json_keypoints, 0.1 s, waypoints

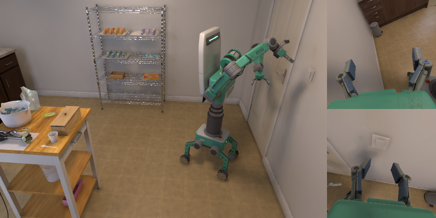R 530 -74 837, 74 38 -55, 46 -89 1, 50. L 351 45 552, 35 -85 -40, -94 -32 -12, 116. Base. Camera 592 -1975 1372, -45 74 -50, 85 53 0
{"right": {"points": [441.3, -120.5, 903.1, 513.6, -43.5, 836.4, 546.1, -105.3, 836.8]}, "left": {"points": [309.7, 146.6, 600.1, 287.4, 22.9, 543.2, 415.0, 67.0, 560.0]}, "base": [0.0, 0.0, 0.000]}

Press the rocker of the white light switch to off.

{"right": {"points": [443.0, -120.1, 901.7, 524.1, -60.2, 835.1, 538.3, -86.5, 835.3]}, "left": {"points": [309.7, 145.8, 600.4, 287.5, 22.2, 543.4, 415.1, 66.3, 560.3]}, "base": [0.1, 0.3, 0.001]}
